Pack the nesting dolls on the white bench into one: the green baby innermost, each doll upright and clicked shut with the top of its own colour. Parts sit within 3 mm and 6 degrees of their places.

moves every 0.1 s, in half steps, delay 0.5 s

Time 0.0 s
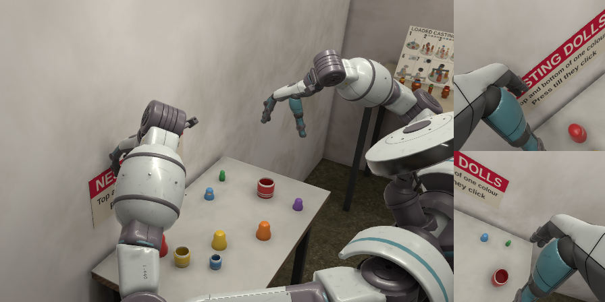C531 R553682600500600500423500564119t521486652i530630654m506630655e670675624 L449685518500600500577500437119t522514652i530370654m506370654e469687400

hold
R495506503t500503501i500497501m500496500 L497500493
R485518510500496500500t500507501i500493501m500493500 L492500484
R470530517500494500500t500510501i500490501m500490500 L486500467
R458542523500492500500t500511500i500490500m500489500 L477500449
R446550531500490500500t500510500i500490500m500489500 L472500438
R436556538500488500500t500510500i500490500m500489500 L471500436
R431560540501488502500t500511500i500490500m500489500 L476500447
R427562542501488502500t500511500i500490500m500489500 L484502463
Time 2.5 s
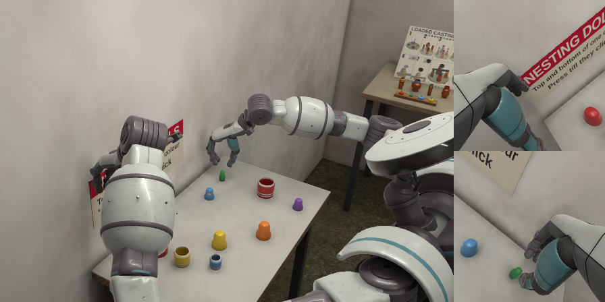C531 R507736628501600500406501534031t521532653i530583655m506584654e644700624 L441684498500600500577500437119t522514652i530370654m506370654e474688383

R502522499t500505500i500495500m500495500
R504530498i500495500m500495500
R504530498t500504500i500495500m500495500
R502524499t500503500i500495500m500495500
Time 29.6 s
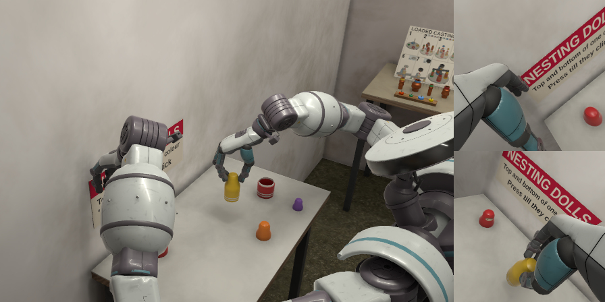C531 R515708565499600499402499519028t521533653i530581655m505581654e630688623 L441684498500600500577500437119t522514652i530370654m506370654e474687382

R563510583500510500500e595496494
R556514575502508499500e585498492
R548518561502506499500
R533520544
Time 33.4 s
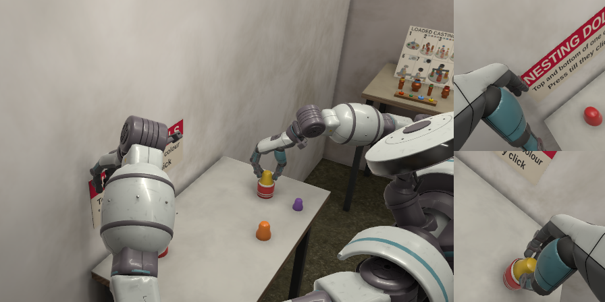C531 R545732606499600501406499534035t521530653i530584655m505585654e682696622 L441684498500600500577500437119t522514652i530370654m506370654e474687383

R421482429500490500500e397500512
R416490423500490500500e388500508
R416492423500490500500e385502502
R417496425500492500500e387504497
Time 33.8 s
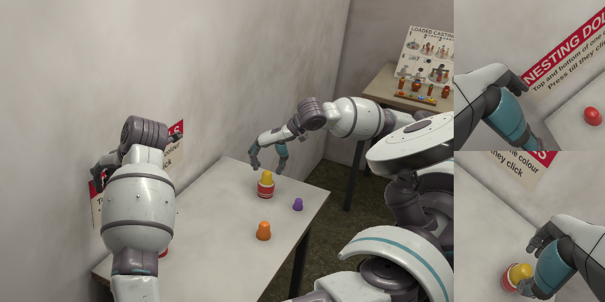C531 R544725604499600501406498533060t521518653i530598655m505598654e679693623 L441684498500600500577500437119t522514652i530370654m506370654e474687382

R417498425500492500500
R418500422500490500500
R418502422500490500500
R417504425500490500500
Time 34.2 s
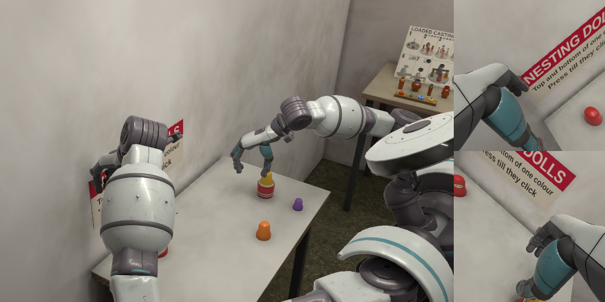C531 R528720590499600501404499527062t521517653i530599655m506599654e657694625 L441685498500600500577500437119t522514652i530370654m506370654e474687383

R417506425501490502500
R419506424501490502500
R419506424499490503500
R417508425498492501500
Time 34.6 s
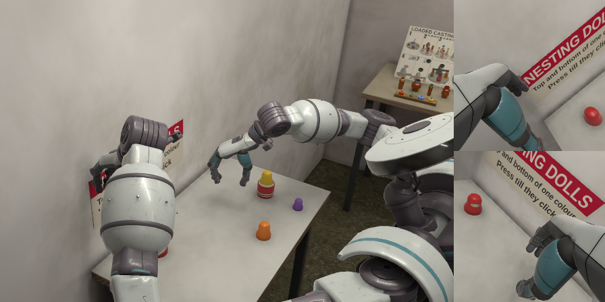C531 R510720573500600500402500520062t521517653i530599655m506599654e633694623 L441684498500600500577500437119t522514652i530370654m506370654e474687383

R417512425500492500500
R419516424501490502500
R419518426499490503500
R428522435499492503500
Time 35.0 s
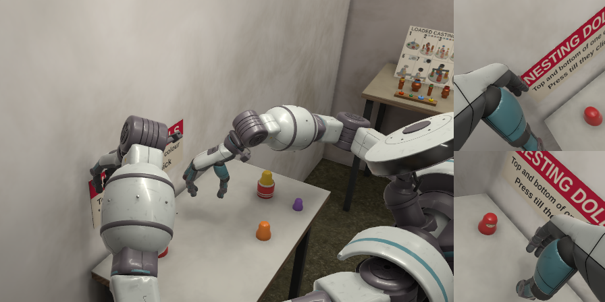C531 R492721557500600501401500513062t522517653i530599655m506599654e610695616 L441684498500600500577500437119t522514652i530370654m506370654e474687383

R440524445501492502500
R457526461
R473524477499496503500
R489516492
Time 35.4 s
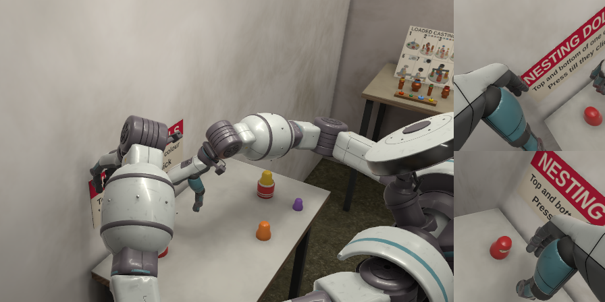C531 R474723540501600500400501506062t522517653i530599655m506599654e590695606 L441684498500600500577500437119t522514652i530370654m506370654e474687383

hold
hold
hold
R500522500t500502500i500498500m500499500
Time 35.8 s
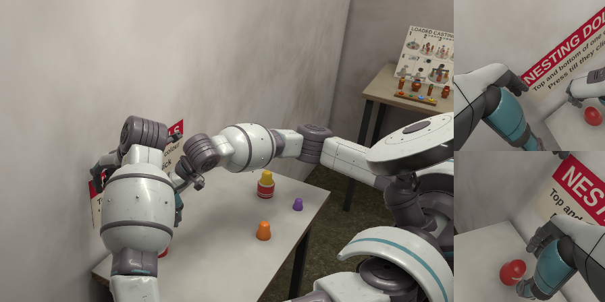C531 R461728528501600501400501500062t522517653i530599655m506599654e577697596 L441684498500600500577500437119t522514652i530370654m506370654e474687383

R500544500t500506500i500495500m500495500
R500552500
R500544500i500495500m500495500
R500530500t500504500i500495500m500495500
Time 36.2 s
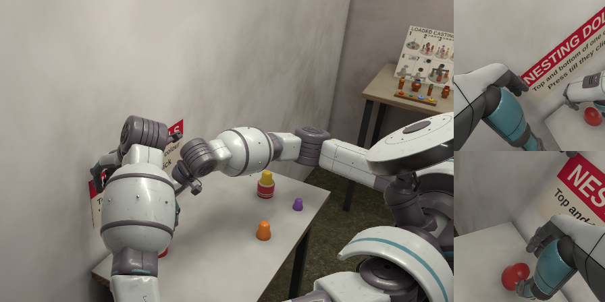C531 R459730527500600500400500499062t522517653i530599655m506599654e576698595 L441684498500600500577500437119t522514652i530370654m506370654e474687383

R503518501i500494500m500495500
R501508502t500504500i500494500m500495500
R500504500t500504500i500494500m500496500
Rt500504500i500494500m500496500
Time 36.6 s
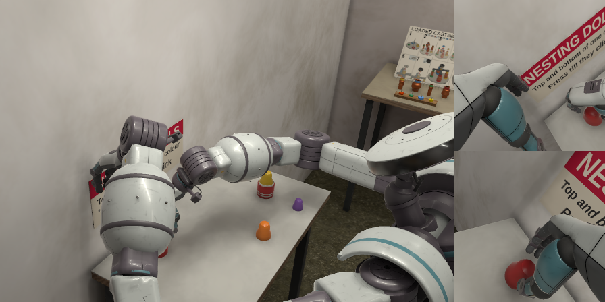C531 R459737527500600500400500499053t522521653i530595655m506595654e577702595 L441685498500600500577500437119t522514652i530370654m506370654e474687383

Rt500499500i500499500m500496500
Rm500495500
Rt500504499i500496499m499500500
Rt500511498i500493498m500500499
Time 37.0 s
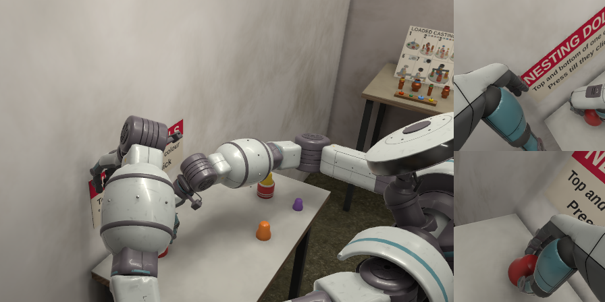C531 R459742527500600500400500499043t522525653i530588655m506589654e577704595 L441684498500600500577500437119t522514652i530370654m506370654e474687383

hold
R500498500t501512498i499493498m500498499
R500484500i499492499
R501464502
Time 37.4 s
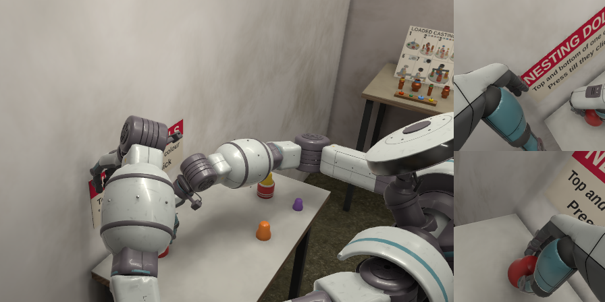C531 R459742527500600500400500499041t522524653i530586655m506585655e577704595 L441684498500600500577500437119t522514652i530370654m506370654e474687383

R508444507500504500500m500497499
R519432517500506500500i500491498
R539426534500506500500t502512498
R554430552499508498500
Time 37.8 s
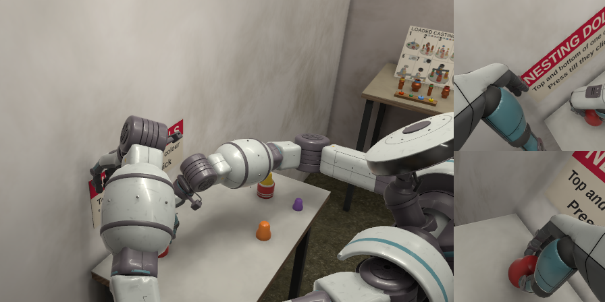C531 R459742527500600500400500499038t521527653i530585654m506586654e577704595 L441684498500600500577500437119t522514652i530370654m506370654e474687383

R566440562499510498500t502513498i500490497
R573450567500508500500t502514497m500496499
R576460570502508499500i499490497
R577468572501508497500
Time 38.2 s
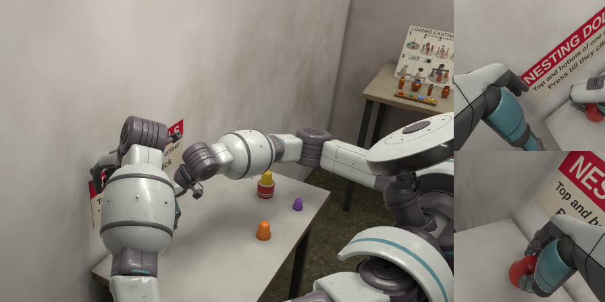C531 R461731529499600500400499502038t521527653i530585655m506586654e578698597 L441685498500600500577500437119t522514652i530370654m506370654e474687383

R578474573499508498500t502514498
R579478575499508498500
R581482574499508498500
R580486572501510497500
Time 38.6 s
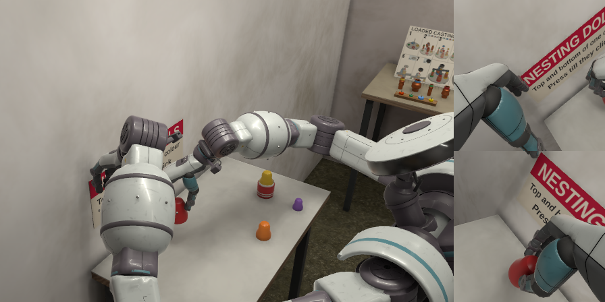C531 R474718541499600500400499508037t521527653i530584655m506585654e590692607 L441684498500600500577500437119t522514652i530370654m506370654e474687383

R581490574501510497500
R581490574499508498500
R581494574499508498500
R581496574499508498500
